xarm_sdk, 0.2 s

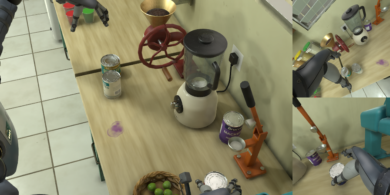R 690 -310 125, 41 71 -57, 90 -41 12, 96, tips 15 -9 124, 21 102 125, 4 103 125, -13 103 122, -28 101 104. L 450 276 370, 0 0 -100, -100 0 0, 96, tips 15 12 123, 21 -106 124, 4 -106 125, -13 -107 122, -28 -104 102. Camera 302 -777 1076, 23 66 -71, 95 -32 0
right.set_servo_cartesian([689.5, -309.5, 125.0, 167.7, -54.2, 75.3])
right.set_gripper_position(850)
right.move_thumb(15.0, -8.6, 124.1)
right.move_index(21.1, 102.1, 125.4)
right.move_middle(4.0, 102.7, 125.3)
right.move_ring(-12.5, 102.6, 121.7)
right.move_little(-28.3, 101.3, 104.0)
left.set_servo_cartesian([450.0, 275.6, 370.4, 180.0, 0.0, -90.0])
left.set_gripper_position(850)
left.move_thumb(15.1, 12.0, 123.1)
left.move_index(21.1, -105.7, 124.2)
left.move_middle(4.0, -106.2, 125.3)
left.move_ring(-12.5, -106.9, 121.5)
left.move_little(-28.1, -104.4, 102.2)

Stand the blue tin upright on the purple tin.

right.set_servo_cartesian([689.8, -308.7, 123.9, 167.8, -54.1, 75.2])
right.set_gripper_position(849)
right.move_thumb(15.0, -8.8, 124.4)
right.move_index(21.1, 102.4, 125.6)
right.move_middle(3.9, 102.7, 125.3)
right.move_little(-28.2, 101.4, 104.2)
left.set_servo_cartesian([449.9, 275.6, 370.6, 180.0, 0.0, -90.0])
